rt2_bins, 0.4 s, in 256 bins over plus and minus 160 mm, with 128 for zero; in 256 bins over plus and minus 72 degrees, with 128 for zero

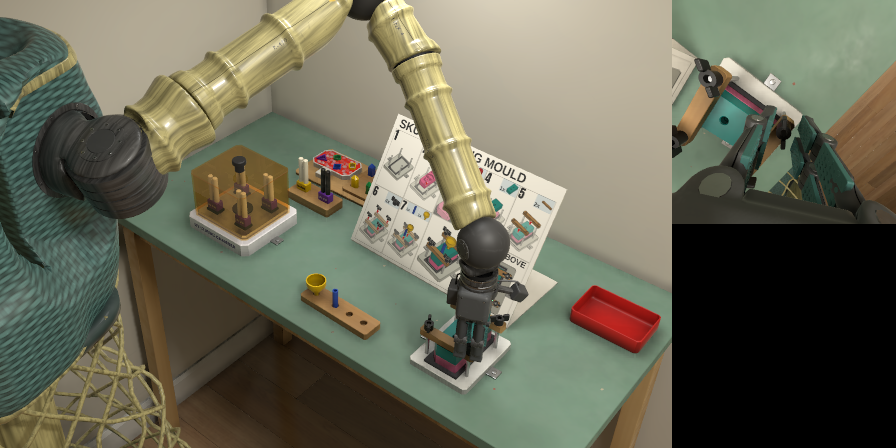R 349 -731 100, 0 0 -100, -99 -16 0, 31. Base. Camera -764 -1054 1230, 70 38 -60, 47 -88 0

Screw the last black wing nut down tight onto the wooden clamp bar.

0 130 136 153 128 128 151 178 128 128 128
